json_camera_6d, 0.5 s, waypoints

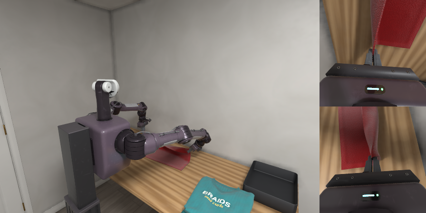R 241 365 1353, -47 64 61, 63 -23 74, 3. L -160 256 1646, 6 94 33, -57 31 -76, 3. Base. Camera 779, 0 -97 -24
{"right": {"position": [0.241, 0.365, 1.353], "rotation": [-0.612, -0.735, 0.293, 0.633, -0.232, 0.738], "gripper": 0.003}, "left": {"position": [-0.160, 0.256, 1.646], "rotation": [0.819, 0.141, -0.556, -0.570, 0.306, -0.762], "gripper": 0.003}, "base": [0.000, 0.000, 0.000]}

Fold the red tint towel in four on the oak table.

{"right": {"position": [0.241, 0.364, 1.353], "rotation": [-0.613, -0.734, 0.292, 0.633, -0.235, 0.738], "gripper": 0.000}, "left": {"position": [-0.161, 0.257, 1.645], "rotation": [0.819, 0.141, -0.556, -0.570, 0.305, -0.763], "gripper": 0.000}, "base": [0.000, 0.000, 0.000]}
